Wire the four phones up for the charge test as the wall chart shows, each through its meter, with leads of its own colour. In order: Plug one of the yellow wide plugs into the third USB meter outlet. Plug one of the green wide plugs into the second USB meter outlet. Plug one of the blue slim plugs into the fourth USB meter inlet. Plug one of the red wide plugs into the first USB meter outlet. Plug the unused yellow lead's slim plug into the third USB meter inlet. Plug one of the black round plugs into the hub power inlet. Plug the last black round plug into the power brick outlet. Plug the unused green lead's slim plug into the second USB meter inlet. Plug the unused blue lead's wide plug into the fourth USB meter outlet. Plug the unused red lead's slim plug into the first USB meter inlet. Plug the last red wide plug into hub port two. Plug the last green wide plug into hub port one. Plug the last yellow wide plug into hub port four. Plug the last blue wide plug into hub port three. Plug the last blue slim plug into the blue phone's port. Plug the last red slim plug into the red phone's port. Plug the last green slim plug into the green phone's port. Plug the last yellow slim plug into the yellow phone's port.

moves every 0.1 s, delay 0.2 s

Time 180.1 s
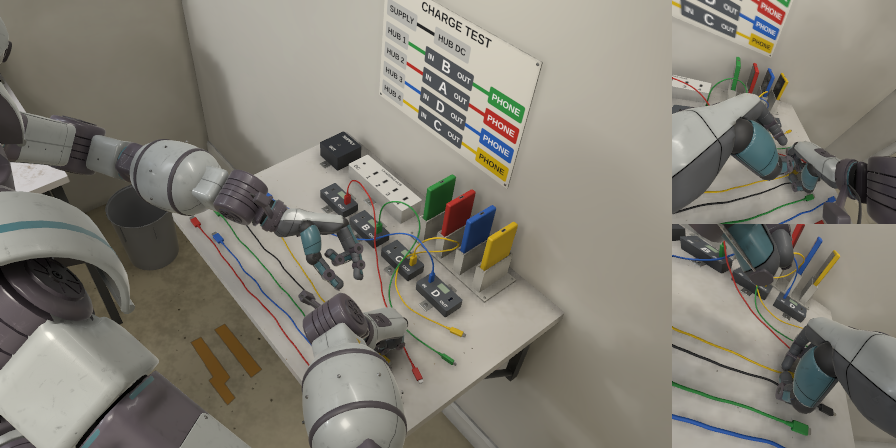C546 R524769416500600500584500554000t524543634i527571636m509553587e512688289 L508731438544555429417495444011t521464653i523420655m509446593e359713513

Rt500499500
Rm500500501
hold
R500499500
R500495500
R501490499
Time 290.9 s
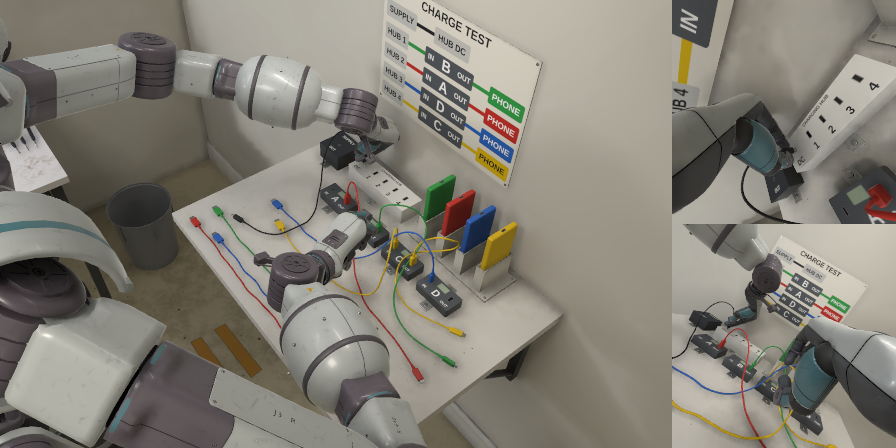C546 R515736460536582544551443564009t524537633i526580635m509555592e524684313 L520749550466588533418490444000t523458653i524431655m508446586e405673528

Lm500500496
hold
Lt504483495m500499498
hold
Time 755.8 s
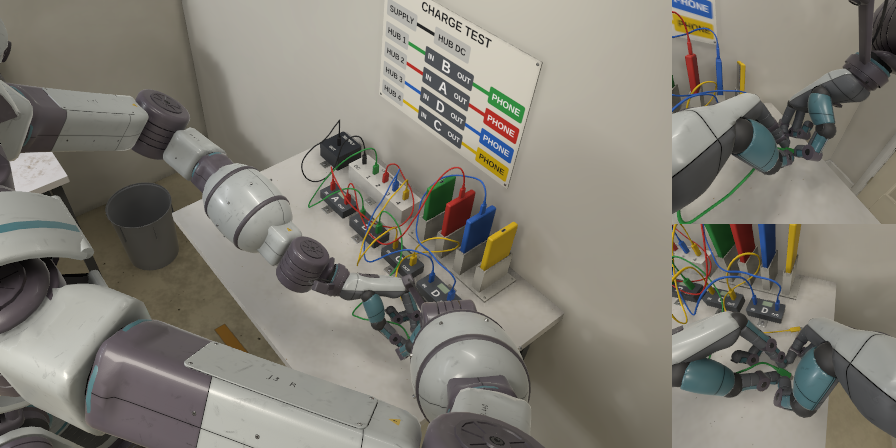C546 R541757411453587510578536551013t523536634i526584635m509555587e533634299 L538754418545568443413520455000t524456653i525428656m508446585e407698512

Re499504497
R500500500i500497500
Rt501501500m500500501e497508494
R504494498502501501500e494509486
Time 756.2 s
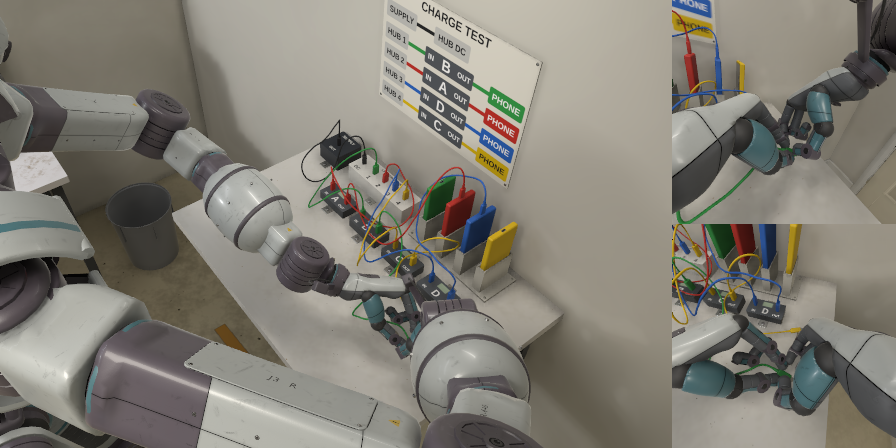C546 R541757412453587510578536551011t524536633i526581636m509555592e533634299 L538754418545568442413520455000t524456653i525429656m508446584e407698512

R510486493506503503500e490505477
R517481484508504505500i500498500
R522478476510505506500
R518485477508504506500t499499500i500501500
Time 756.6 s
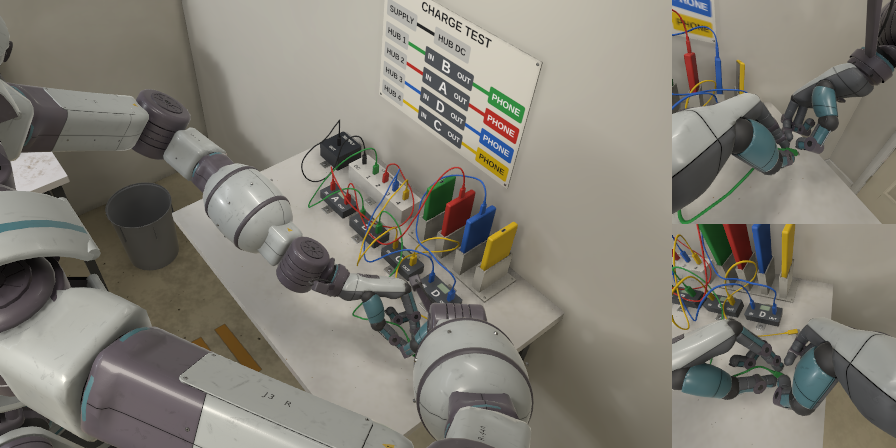C546 R543753410451586516578536551009t525537633i526580635m509554593e530637294 L538754418545568442413520455000t525456653i525429656m508446584e407698512

R509494487505502503500i500501500
R503498498
hold
hold
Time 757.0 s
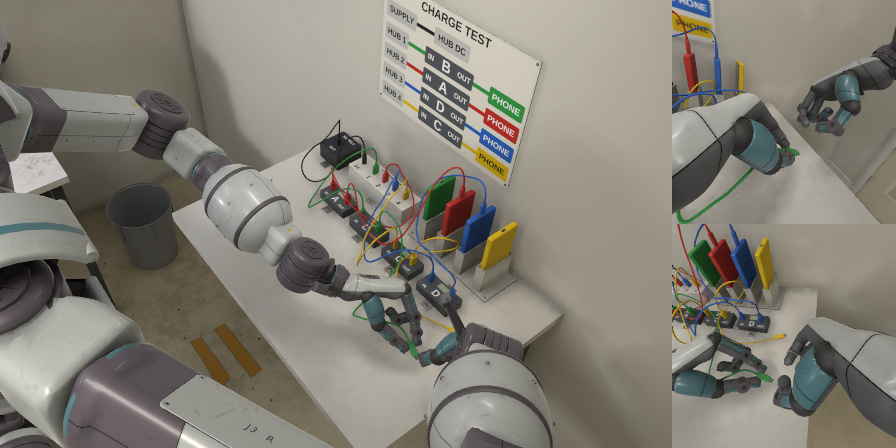C546 R549748403447581526578535551010t524537633i526580636m509555593e525637283 L538754418545568442413520455000t525456653i525429656m508446584e407698512

hold
hold
hold
hold
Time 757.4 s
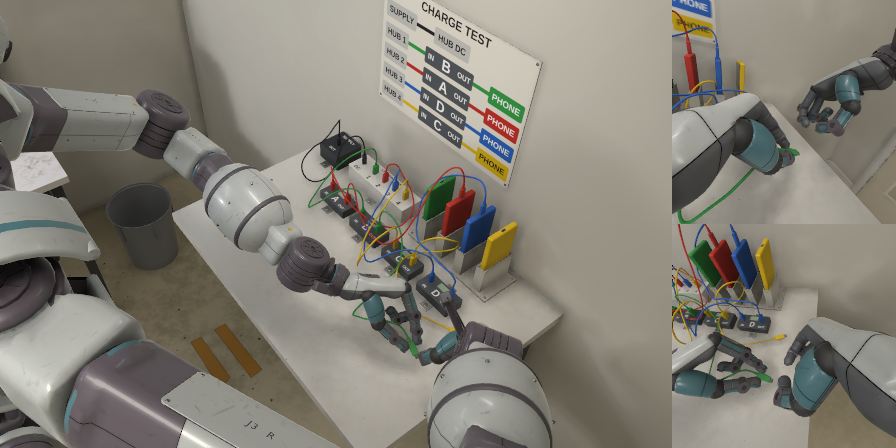C546 R549748404447581525578536551010t524536633i526580636m509555593e525637283 L538754418545568442413520455000t525456653i525429656m508446584e407698512

hold
L500500500
hold
hold
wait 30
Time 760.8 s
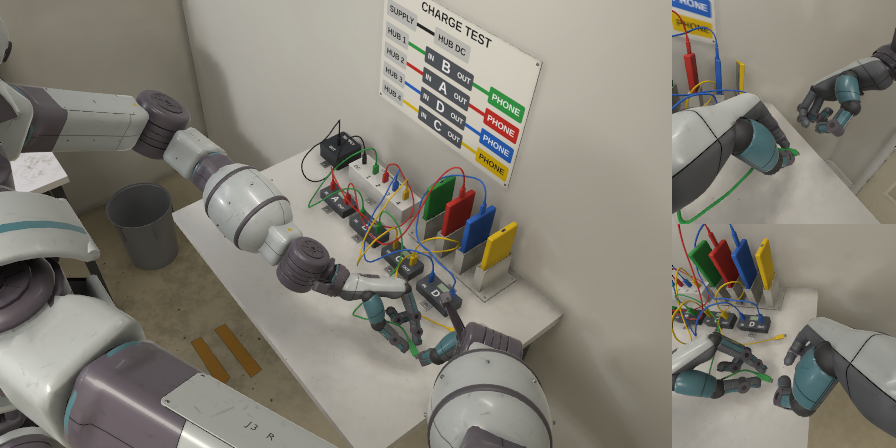C546 R549748404447581525578536551010t524536633i526580636m509555593e525637283 L538754418545568442413520455000t525456653i525429656m508446584e407698512

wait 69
R496503501502502495500
R492506502504504491500
R489507502505505488500
R489505503505505488500e489516484
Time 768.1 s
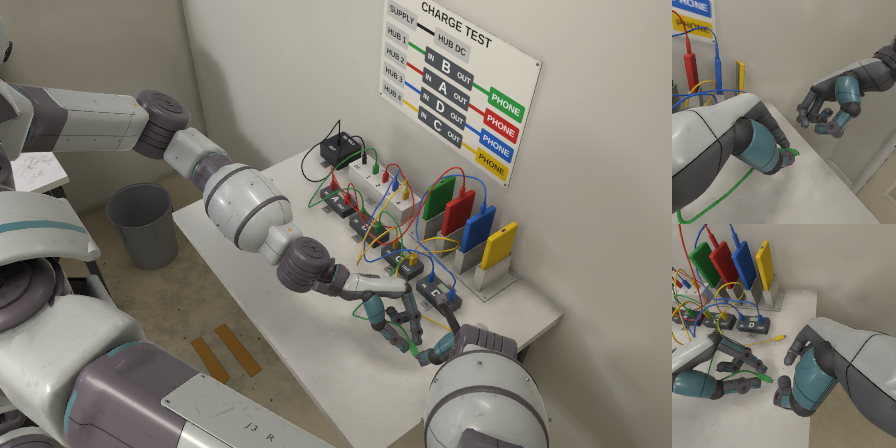C546 R549749404451583527581531550010t524536633i526580636m509555593e525637282 L538754418545568442413520455000t525456653i525429656m508446584e407698512

R489505503506505488500e487522483
R490507503506505487500
R491507503506505487500
R491507504506505487500
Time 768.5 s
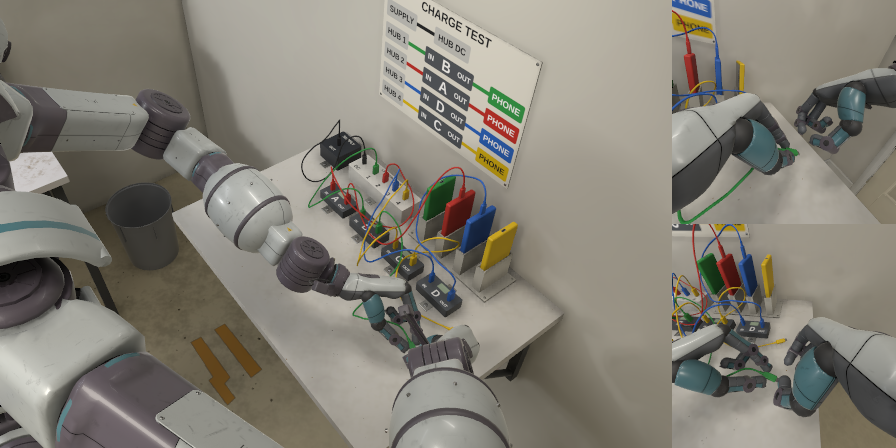C546 R545751406467587536588514546010t524536633i526580636m509555593e521642277 L538754418545568442413520455000t525456653i525429656m508446584e407698512

R491509505505505489500
R492512507504504492500
R495512507
R497511506
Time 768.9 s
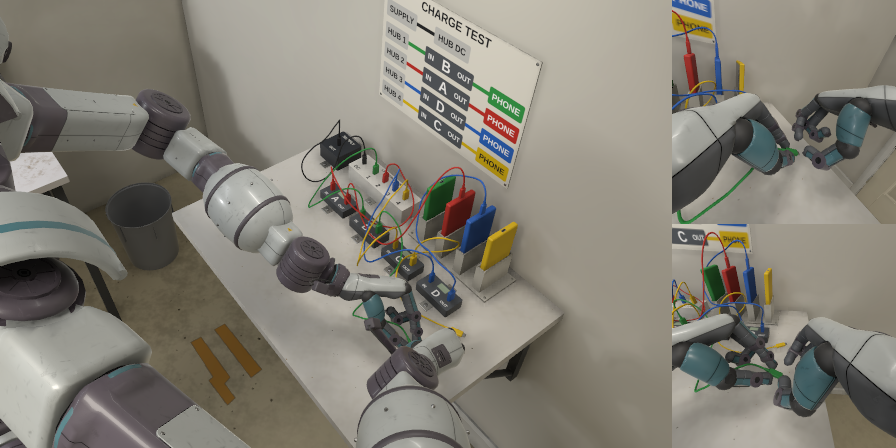C546 R542755408484588544591496541010t524536633i526580636m509555593e517651273 L538754418545568442413520455000t525456653i525429656m508446584e407698512

R500507503
hold
hold
hold
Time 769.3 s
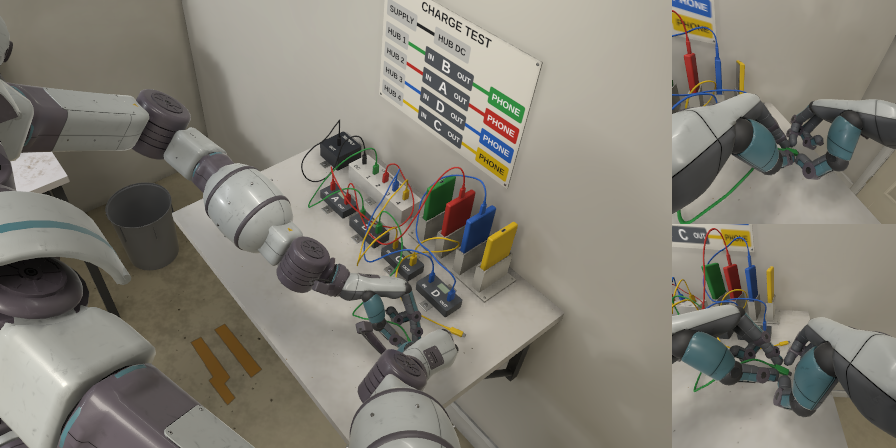C546 R541758410486588545592494540010t524536633i526580636m509555593e517655275 L538754418545568442413520455000t525456653i525429656m508446584e407698512

hold
Rt501501500
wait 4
R500501499
Rt500499500
hold
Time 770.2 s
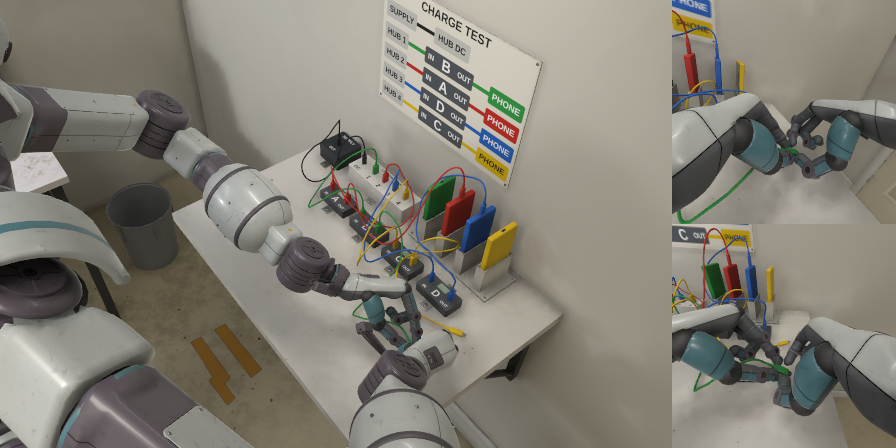C546 R541758409486588545592494540009t525537633i526580636m509555593e517655275 L538754418545568442413520455000t525456653i525429656m508446584e407698512

hold
hold
Rt499499500
R501500500
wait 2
Rt500501500
hold
Ri500498500
Rt500504500i500495500
Ri500495500
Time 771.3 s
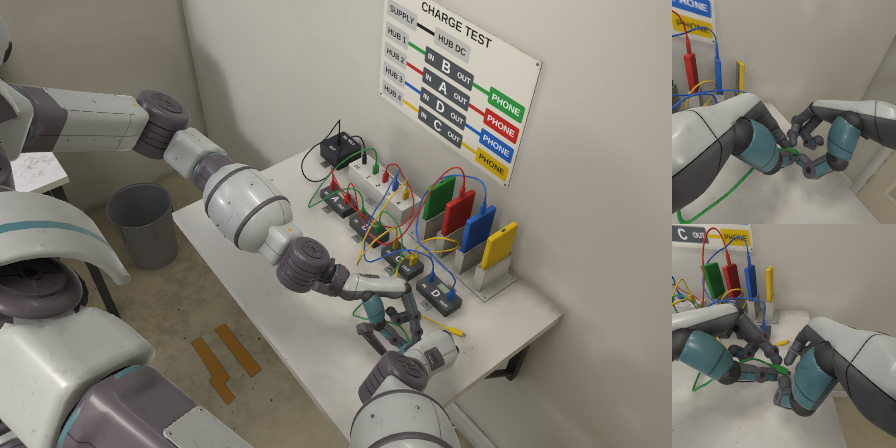C546 R541758409486588545592494540010t524537633i526580636m509555593e517655275 L538754418545568442413520455000t525456653i525429656m508446584e407698512

Ri501495500
Rt500503500i501495500
Ri501495500
Rt500503500i500498500
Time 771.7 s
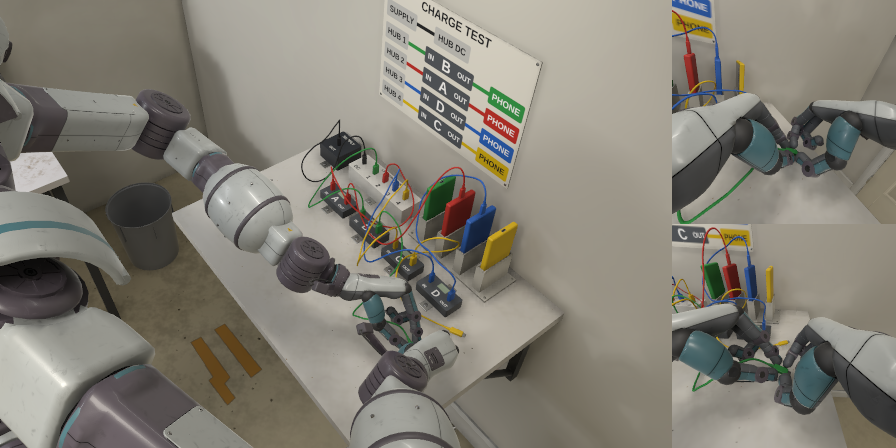C546 R541758409486588545592494540003t524540633i527574636m509555593e517655275 L538754418545568442413520455000t525456653i525429656m508446584e407698512

Rt500504500i499500499
Rt500501499i500497498
Rt501503498i501493497m500500497
Rt501506497i502491496m500499496
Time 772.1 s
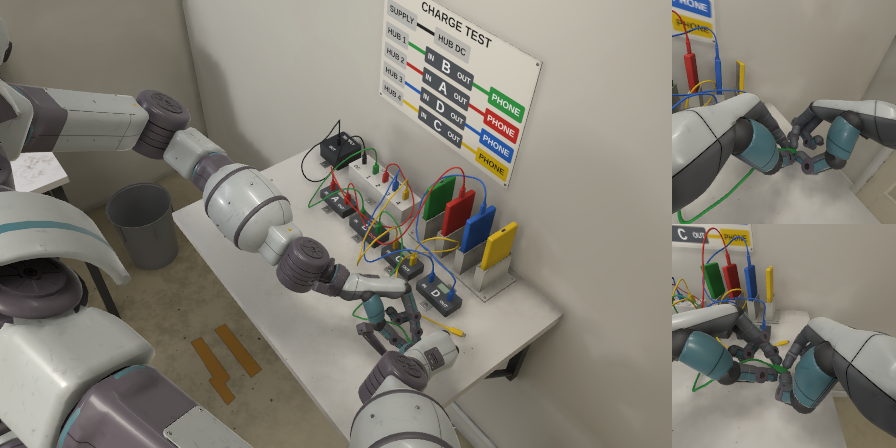C546 R541758409486588545592494540000t524543634i527572636m509555593e517655275 L538754418545568442413520455000t525456653i525429656m508446584e407698512

Rt501507497m500499496
Rt501508497i502491496m500500496
Rm500500496
Rm500500496
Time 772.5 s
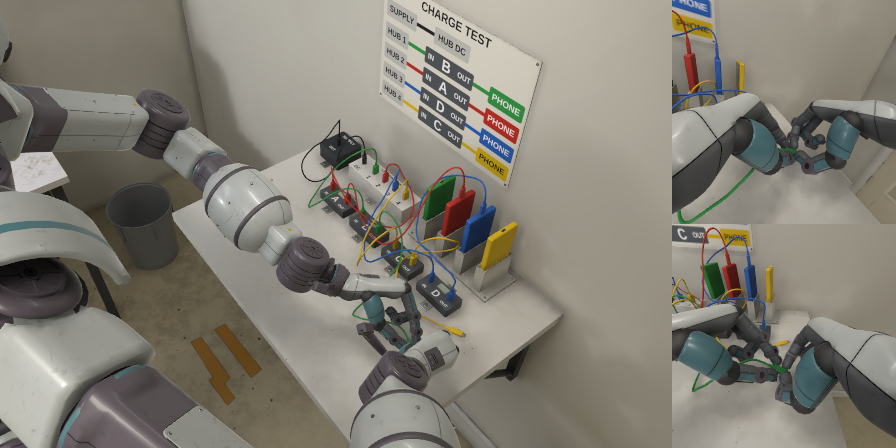C546 R541758409486588545592494540000t524543633i528571636m509554588e517655275 L538754418545568442413520455000t525457653i525429656m508446584e407698512

Rm500500496
hold
Rm500500496 Lt496499500i499499499m500499508
Lt496503500i499495499
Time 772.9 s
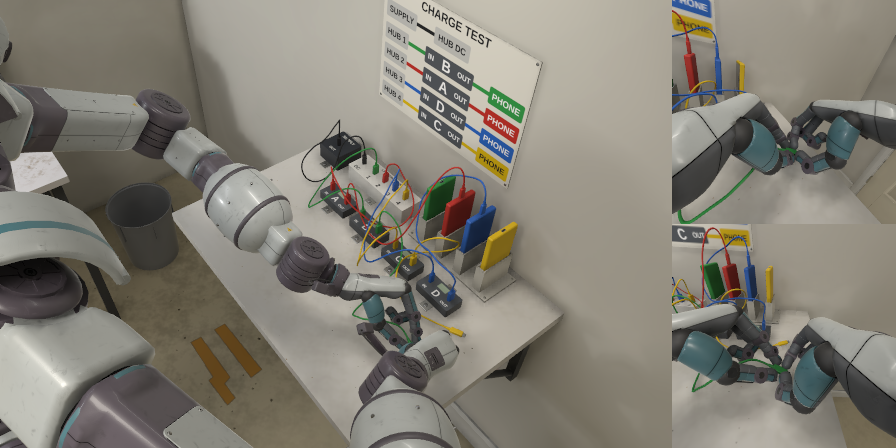C546 R541758409486588545592494540000t524543633i528570636m509554583e517655275 L538754418545568442413520455000t525457653i525429656m508446584e407698512

Lt496506500i498490498m500500506
Rm500501498 Lt498508499i498489498m500500502
Li499494500
Lt501502500i500499501
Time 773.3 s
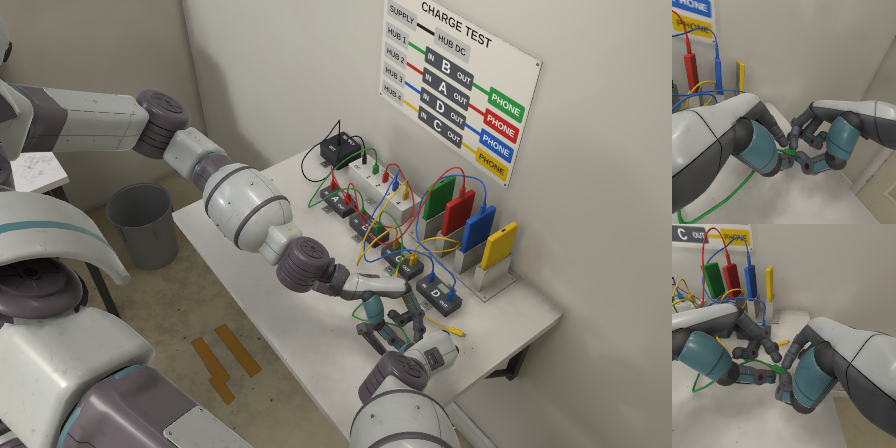C546 R541759409486588545592494540000t524543633i528570636m509554580e517655275 L538754418545568442413520455007t521461653i524423654m508446592e407698512

hold
hold
hold
hold
hold
